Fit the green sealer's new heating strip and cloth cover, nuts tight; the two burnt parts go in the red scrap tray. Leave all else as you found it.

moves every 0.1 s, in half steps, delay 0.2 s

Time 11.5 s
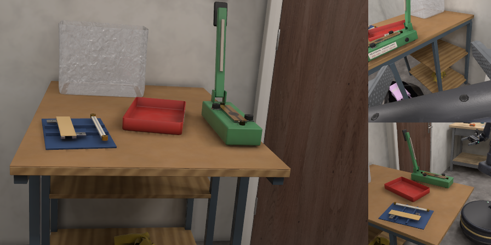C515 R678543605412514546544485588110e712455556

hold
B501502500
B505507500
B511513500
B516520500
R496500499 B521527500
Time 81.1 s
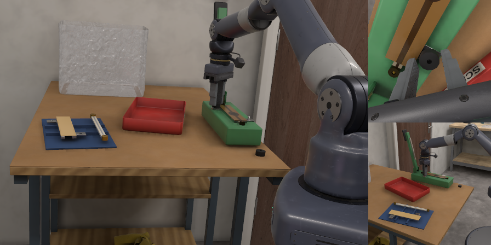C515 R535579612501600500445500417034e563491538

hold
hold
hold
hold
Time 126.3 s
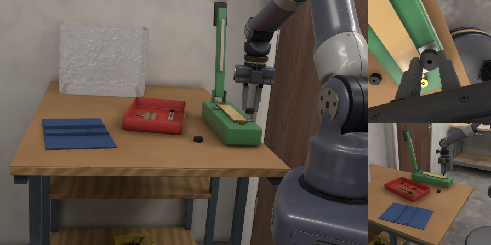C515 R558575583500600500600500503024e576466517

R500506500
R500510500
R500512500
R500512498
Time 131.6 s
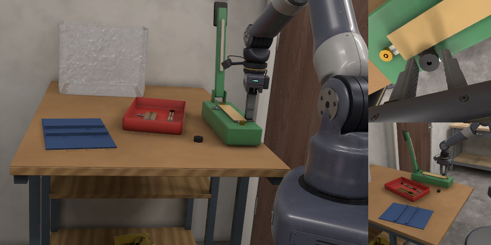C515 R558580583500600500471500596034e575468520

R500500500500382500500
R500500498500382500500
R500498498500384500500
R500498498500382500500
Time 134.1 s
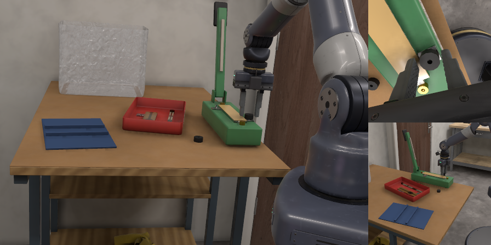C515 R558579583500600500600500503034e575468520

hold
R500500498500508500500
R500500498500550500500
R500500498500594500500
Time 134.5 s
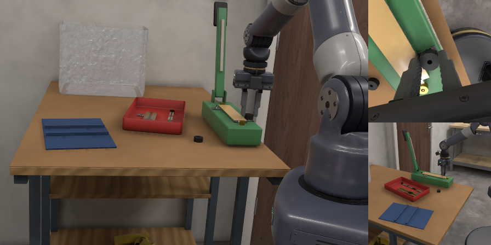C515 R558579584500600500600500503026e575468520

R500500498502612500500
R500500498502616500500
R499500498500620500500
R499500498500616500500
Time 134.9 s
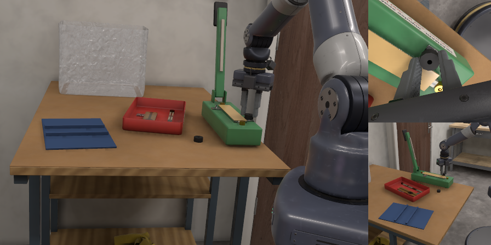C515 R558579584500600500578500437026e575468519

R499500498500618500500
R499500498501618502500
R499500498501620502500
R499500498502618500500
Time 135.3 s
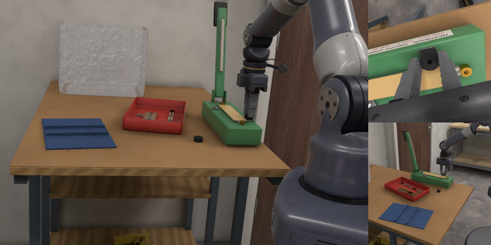C515 R558579584501600499501499400026e575468520

R499500498500618500500
R499500498502618500500
R500500500502618500500
R500500500500618500500
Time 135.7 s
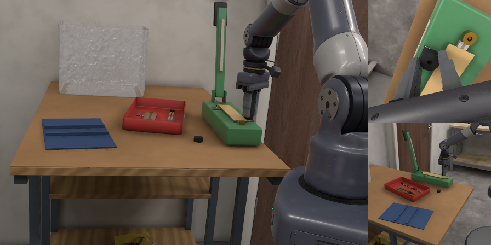C515 R558579583500600500422500437026e575468519

R500500500502618500500
R500500500502620500500
R500500500502616500500
R500500498502616500500
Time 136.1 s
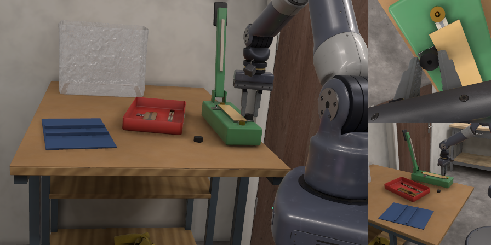C515 R558579583500600500406500533026e575468519

R500500498501616502500
R500500498501616502500
R500500498502618500500
R500500498502618500500
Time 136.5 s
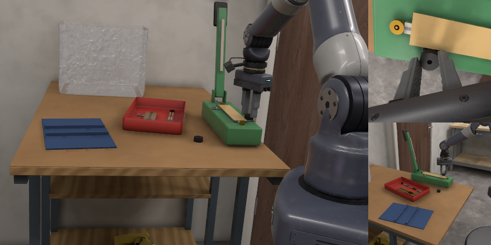C515 R558580584500600500456500590026e575468519

R500500498502618500500
R500500498502620500500
R500500498502616500500
R500500498502610500500
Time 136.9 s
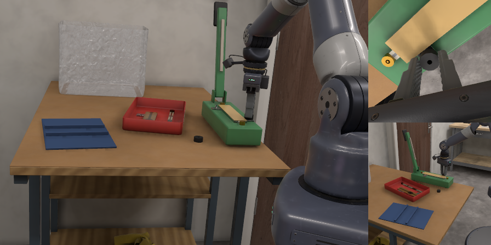C515 R558580584500600500552500585026e575468520

R500500498502566500500
R500500498500524500500
hold
hold
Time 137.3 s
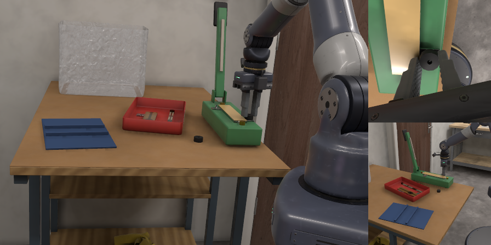C515 R558580584500600500588500547026e575468519

R500500498500498500510
R500500498500498500508
hold
hold
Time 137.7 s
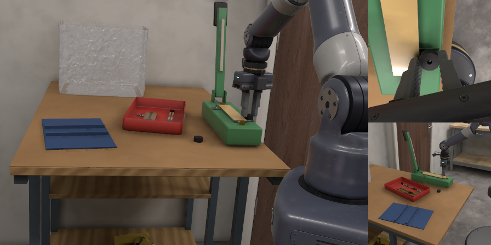C515 R558580583500600500588500547031e575468520

R500498500500492500500
R500498500500452500500
R500498500500406500500
R500500498500386500500
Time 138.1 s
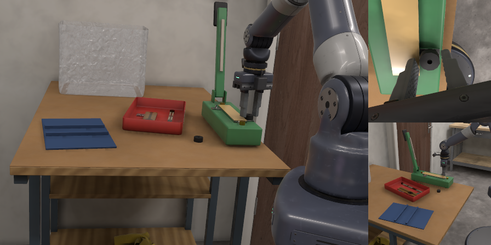C515 R558580584500600500584500554034e575468520

R500500498500384500500
R500498500500384500500
R500498500500382500500
R500500498500382500500
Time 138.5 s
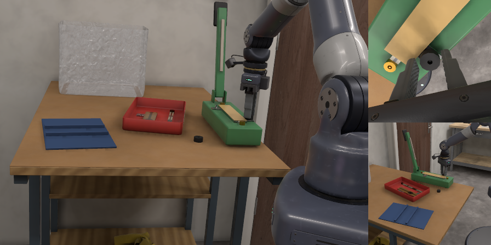C515 R558580584500600500505500600034e575468520

R500500498500382500500
R500498498500382500500
R500498500500384500500
R500500500500384500500
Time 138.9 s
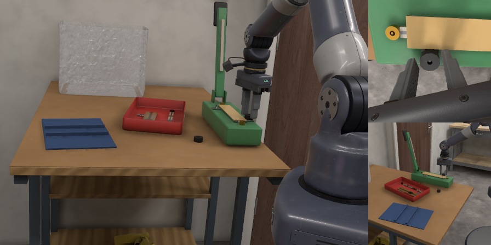C515 R558580583500600500432500573034e575468519

R500500498500380498500
R500498498500382498500
R500498498500384500500
R500500500498382500500
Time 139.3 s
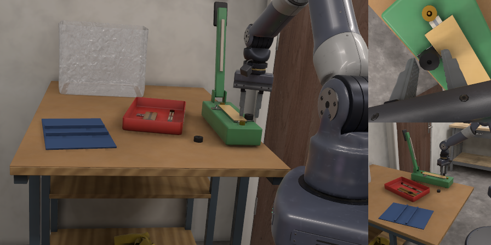C515 R558580583500600500400500493034e575468519

R500500500498382500500
R500498498500384500500
R500498498500384500500
R500500498500384500500
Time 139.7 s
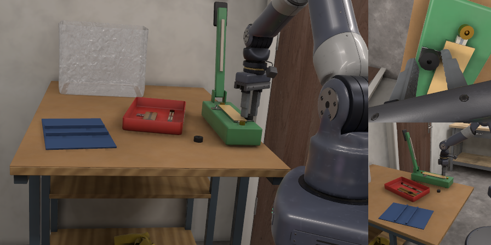C515 R558580584500600499444499417034e575468520

R500500498500382500500
R500498498500382500500
R500498500500384498500
R500500500500382498500
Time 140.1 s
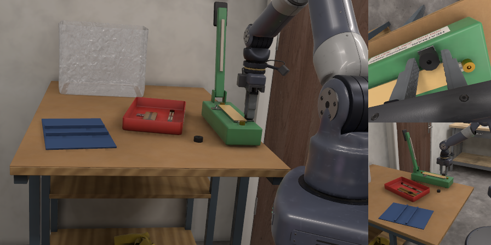C515 R558580583500600499529500404034e575468520

R500500498500384500500
R500500498500382500500
R500498500500390500500
R500498500500432500500
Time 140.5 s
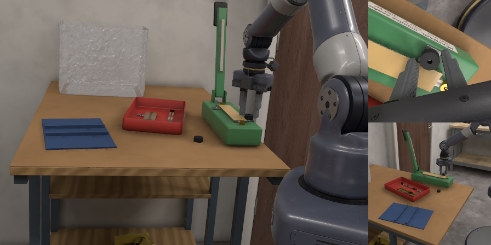C515 R558580583500600500596500473034e575468519

R502498499500478500500
hold
R500500500
R500500500500500500466
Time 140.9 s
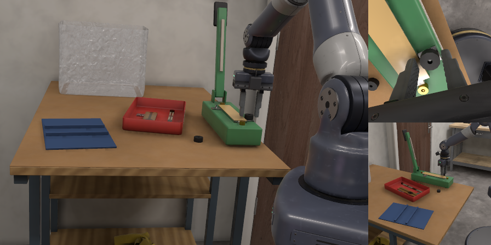C515 R558580583500600500600500504034e575468519

hold
hold
hold
R500498498500508500500
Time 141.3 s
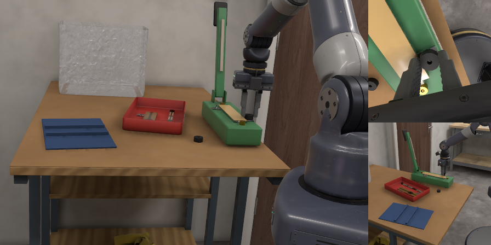C515 R558580584500600500600500504025e575468520

R500498498500550500500
R500498498500594500500
R500498498500614500500
R500498498502618500500
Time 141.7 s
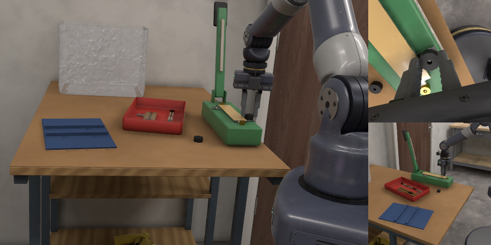C515 R558580584500600500598500478025e575468520

R500498498502618500500
R500498498502616500500
R500498498502616500500
R500498498502618500500
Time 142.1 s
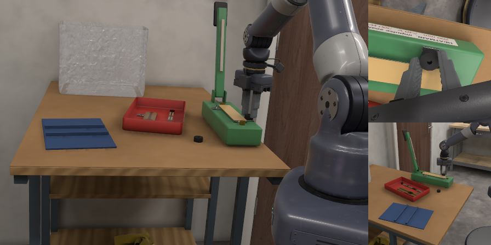C515 R558580584501600500544499410025e575468520

R500500498501616502500
R500500498502620500500
R500500498500618500500
R500498498500616500500
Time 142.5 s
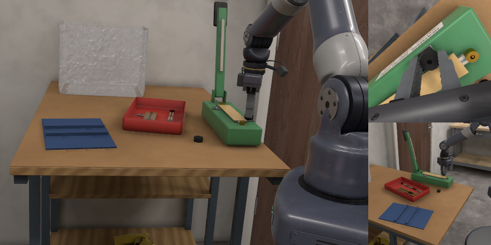C515 R558580584500600500457500410025e575468520

R500498498500616500500
R500500498500616500500
R500500498500618500500
R500500498502620500500
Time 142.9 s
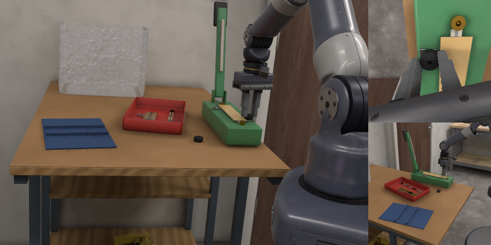C515 R558580584500600500401500487025e575468520

R500500498502618500500
R500498498501616502500
R500498498501618502500
R500500498502618500500
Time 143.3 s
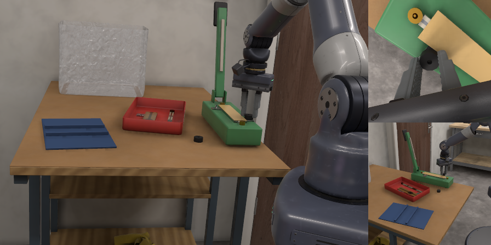C515 R558580584500600500421500561025e575468520

R500500498502618500500
R500500498502618500500
R500500498502618500500
R500500498502616500500
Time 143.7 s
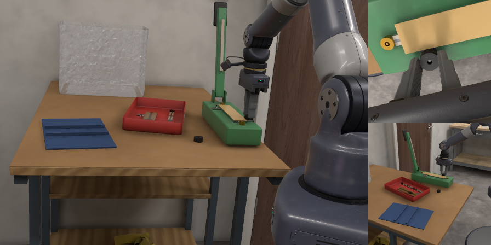C515 R558580584500600500499500600025e575468520

R500500498502620500500
R500498498500610500500
R500498498500568500500
hold
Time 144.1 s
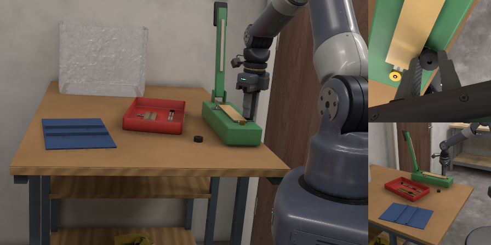C515 R558580584500600500577500564025e575468520

R500498498500504500500
hold
hold
R500498498500498500510
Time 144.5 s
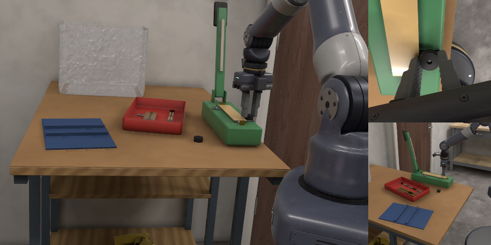C515 R558580584500600500588500547025e575468520

R500498498500498500509
R500498500500500500500
R500500500
R500500500500492500500
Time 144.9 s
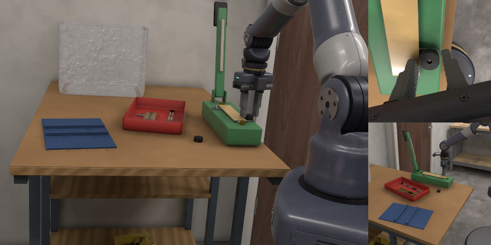C515 R558580583500600500588500547034e575468520

R500500498500450500500
R500498498500406500500
R500498498500388500500
R500500500500384500500
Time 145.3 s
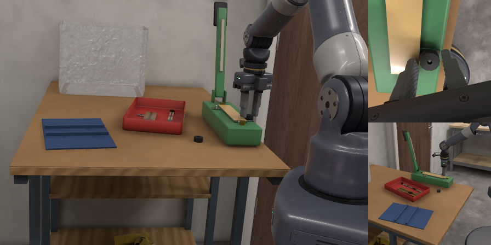C515 R558580583500600500573500569034e575468520

R500500500500382500500
R500498500500382500500
R500498498500382500500
R500500498500384500500
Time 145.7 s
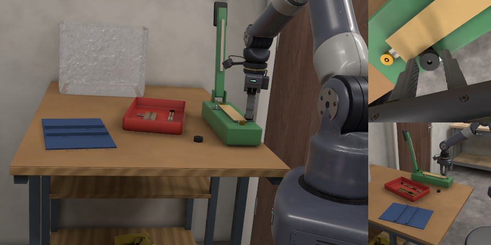C515 R558580584500600500492500600034e575468520

R500500498500384500500
R500498498500384498500
R500498500500382498500
R500500500498380500500
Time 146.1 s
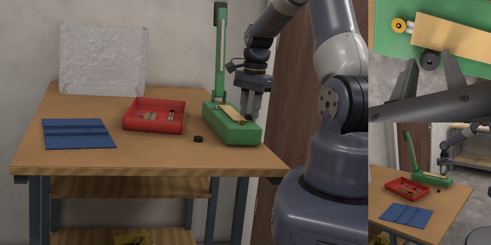C515 R558580583499600500418499557034e575468519

R500500498498380500500
R500498498500382500500
R500498498500384500500
R500500500500382500500
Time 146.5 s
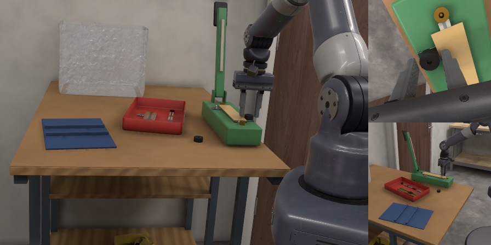C515 R558580583500600500404500471034e575468520

R500500500500382500500
R500498498500382498500
R500498498500380498500
R500500498500382500500
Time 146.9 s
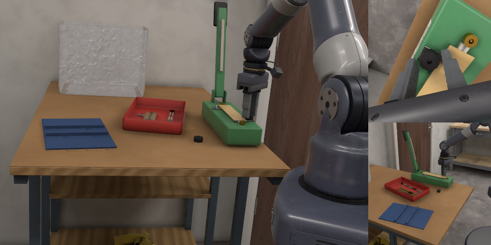C515 R558580584500600500463500407034e575468520

R500500500498382500500
R500498500500384500500
R500498498500382500500
R500500498500382500500
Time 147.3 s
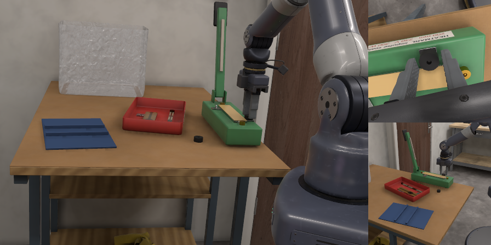C515 R558580584500600499550499413034e575468520

R500500500500382500500
R500498500500388500500
R500498498500432500500
R500500498500478500500
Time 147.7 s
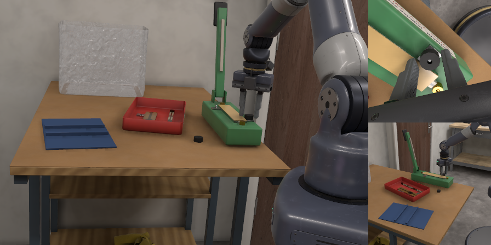C515 R558580584500600500600500494034e575468520

R500500498500496500500
hold
hold
hold
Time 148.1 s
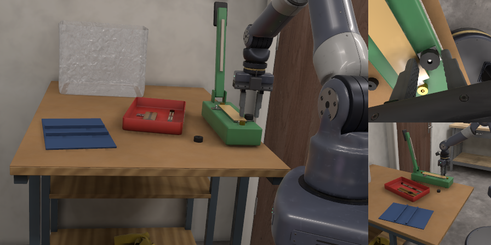C515 R558580583500600500600500504034e575468520

hold
R500498500500500500466
hold
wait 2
R500500498500528500500
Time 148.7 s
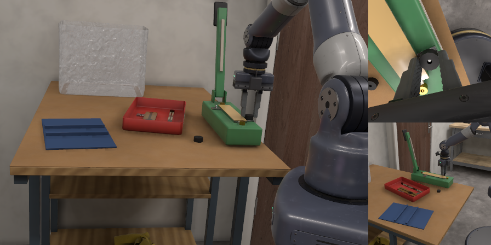C515 R558580583500600500600500504026e575468520

R500500498502574500500
R500500498502608500500
R500500498500616500500
R500500498500616500500
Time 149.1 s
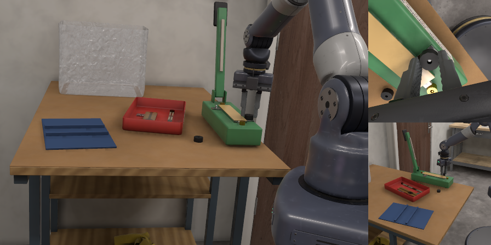C515 R558580584500600500590500457025e575468519

R500500498500618500500
R500500498500620502500
R500500498500616502500
R500500498502618500500
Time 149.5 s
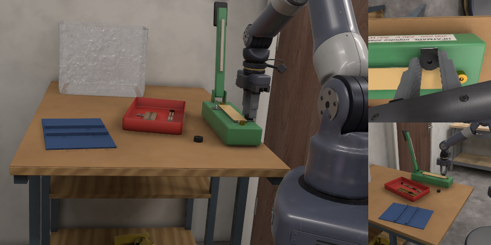C515 R558580584500600500523499403025e575468520

R500500498502618500500
R500500498502616500500
R500500498500618500500
R500500498500620500500
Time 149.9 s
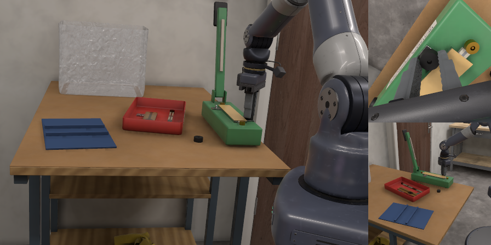C515 R558580584500600500439500421025e575468520

R500500498500618500500
R500500498502618500500
R500500498502620500500
R500500498500618500500
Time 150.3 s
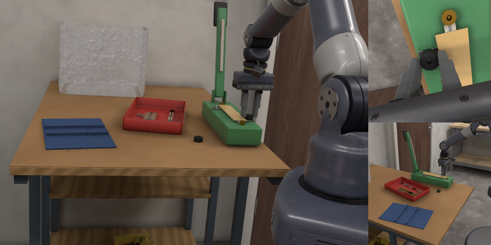C515 R558580584500600500401500510025e575468520

R499500498500618500500
R499500498500618500500
R499500498500616500500
R500500498501618502500
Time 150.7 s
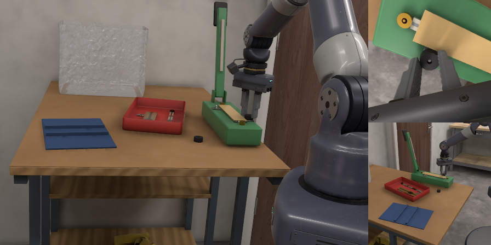C515 R558580584500600500437500577025e575468520

R500500498501618502500
R500500498500618500500
R500500498500618500500
R500500498502618500500
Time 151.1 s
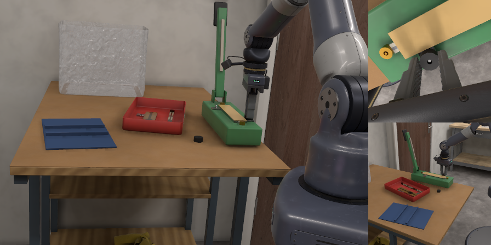C515 R558580584500600500522500598025e575468520

R500500498502620500500
R500500498500592500500
R500500498500544500500
hold
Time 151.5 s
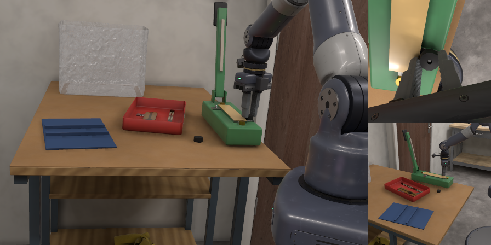C515 R558580584500600500588500548025e575468520

hold
R500500498500500500510
R500500498500500500509
hold
